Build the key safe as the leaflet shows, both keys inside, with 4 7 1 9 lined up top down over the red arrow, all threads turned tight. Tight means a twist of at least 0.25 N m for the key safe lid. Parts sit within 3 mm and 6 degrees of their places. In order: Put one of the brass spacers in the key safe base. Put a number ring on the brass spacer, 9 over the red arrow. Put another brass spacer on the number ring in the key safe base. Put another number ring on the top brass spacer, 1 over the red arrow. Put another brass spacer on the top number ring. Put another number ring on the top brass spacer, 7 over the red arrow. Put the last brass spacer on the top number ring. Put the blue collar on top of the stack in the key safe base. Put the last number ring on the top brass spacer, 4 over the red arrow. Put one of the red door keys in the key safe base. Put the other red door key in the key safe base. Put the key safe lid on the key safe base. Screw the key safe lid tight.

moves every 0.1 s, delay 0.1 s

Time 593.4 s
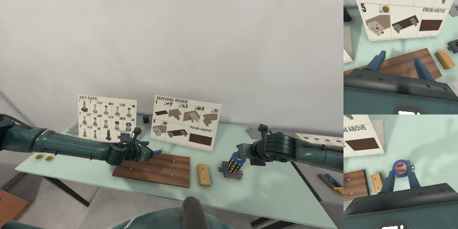C537 R578612324508588547599500483033e629544252 L477623343547564560579500439078e388548297

R499476488
R501472485500505503537
R506475482499512507500
R513481481499522511500
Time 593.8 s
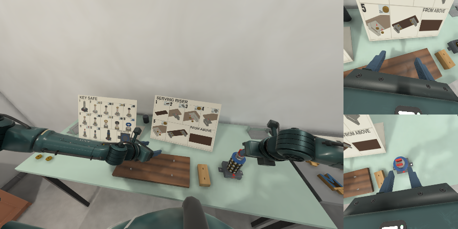C537 R578601318508588547598503478041e631541247 L477623343547564560579500439078e388548297

R522489480500531516500
R527493479500539519500
R529494478499545521500
R529495478499548522500
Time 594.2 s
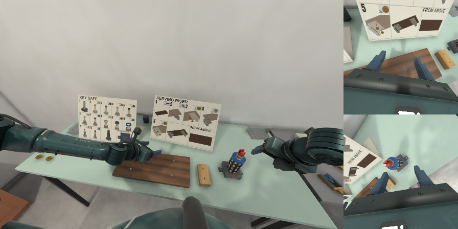C537 R588596309507590542571525434070e633541233 L477623343547564560579500439078e388548297

R529495479500548521500
R530495478500550520500
R530495478499550519500
R529495478499550519500e494504469
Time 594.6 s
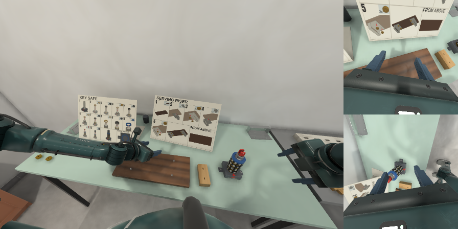C537 R601594299507593536497537407070e633541216 L477623343547564560579500439078e388548297

R528495479499550518500e494507471 Le499501499
R529494479499550517500e493507474
R530494478499551516500e493504475
R528495478499551515500e493504477
